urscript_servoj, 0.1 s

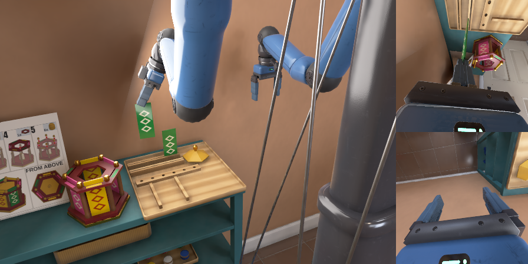R joints 6 21 88 0 -108 -6, 554 -264 1018, 0 0 -100, 0 100 0, 94. L joints -11 22 93 -32 -108 78, 576 228 1082, 15 48 -87, -98 22 -5, 2. Torso joints 838. Base. Camera -410 458 1450, 82 -36 -44, -42 -91 -5
servoj([0.1017, 0.3624, 1.5304, 0.0003, -1.8935, -0.1015]) # right
rq_move(0) # right
servoj([-0.1994, 0.3765, 1.6197, -0.5500, -1.8880, 1.3606]) # left
rq_move(251) # left
set_torso([0.838])
set_base([0.000, 0.000, 0.0000])

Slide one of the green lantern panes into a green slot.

servoj([-0.1468, 0.3157, 1.7380, -0.5220, -1.8473, 1.1539]) # left
rq_move(255) # left
set_base([0.000, 0.000, 0.0001])
